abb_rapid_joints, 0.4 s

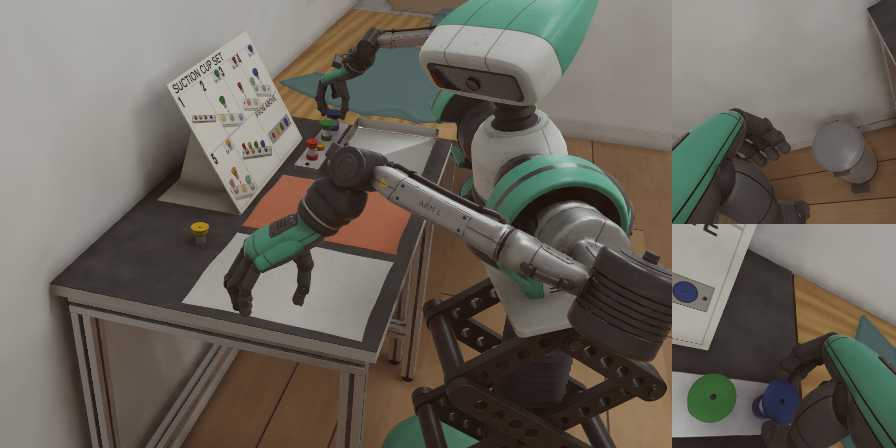R joints 74 123 -77 93 92 -44 22, 311 -721 60, -4 3 -100, 71 -70 -5, 40, tips 15 18 124, 24 72 125, 6 74 125, -10 43 56, -22 41 51. L joints 3 105 32 127 88 -70 47, 479 276 192, 0 -1 -100, -100 1 0, 52, tips 15 -14 124, 21 -80 126, 4 -81 125, -12 -81 122, -27 -83 109. Torso joints 151. Base. Camera 489 1087 772, -9 -86 -50, -100 8 4
T_ROB_R: MoveAbsJ [73.7,122.7,-76.9,93.5,92.4,-43.9,22.2], vmax, fine, tool0;
T_ROB_R: g_MoveTo 39.9;
T_ROB_R: Set_thumb [14.6,18.0,124.1];
T_ROB_R: Set_index [24.4,72.0,125.3];
T_ROB_R: Set_middle [5.8,73.6,125.4];
T_ROB_R: Set_ring [-10.1,43.2,55.8];
T_ROB_R: Set_little [-21.8,41.3,51.1];
T_ROB_L: MoveAbsJ [2.8,104.7,31.8,127.2,87.7,-69.7,47.0], vmax, fine, tool0;
T_ROB_L: g_MoveTo 51.9;
T_ROB_L: Set_thumb [15.4,-13.7,124.4];
T_ROB_L: Set_index [20.9,-80.5,125.7];
T_ROB_L: Set_middle [4.1,-80.7,125.4];
T_ROB_L: Set_ring [-12.4,-81.1,121.6];
T_ROB_L: Set_little [-27.5,-82.7,109.5];
Set_torso [150.9];
Set_base [0.0,0.0,0.0];

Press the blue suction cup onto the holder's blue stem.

T_ROB_R: g_MoveTo 53.4;
T_ROB_R: Set_thumb [14.5,12.4,124.1];
T_ROB_R: Set_index [24.4,80.4,125.3];
T_ROB_R: Set_middle [5.8,81.0,125.3];
T_ROB_R: Set_ring [-10.0,41.0,62.9];
T_ROB_R: Set_little [-20.9,39.1,56.3];
T_ROB_L: g_MoveTo 52.4;
T_ROB_L: Set_thumb [15.4,-13.6,124.4];
T_ROB_L: Set_index [21.0,-80.8,125.6];
T_ROB_L: Set_middle [4.1,-80.8,125.3];
T_ROB_L: Set_ring [-12.5,-81.2,121.6];
T_ROB_L: Set_little [-27.5,-83.4,109.5];
Set_base [0.1,-0.1,0.0];
